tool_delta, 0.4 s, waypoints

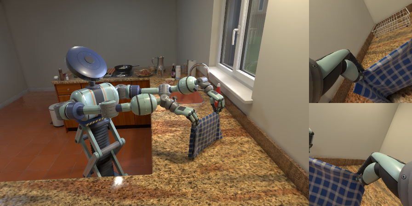R 217 538 952, 54 83 -11, 58 -47 -66, 0, tips 17 38 124, 21 52 126, 4 52 124, -13 47 121. L 384 542 1103, 14 98 -15, -65 21 73, 0, tips 18 -36 125, 22 -51 126, 6 -49 125, -13 -47 122. Camera 771, -1 39 92, 100 3 0

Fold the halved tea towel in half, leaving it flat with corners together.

R506450492501499500500t503533483i498479490m501494498r500500500 L499550503505500499500t502466483i496522489m499508496r500499499
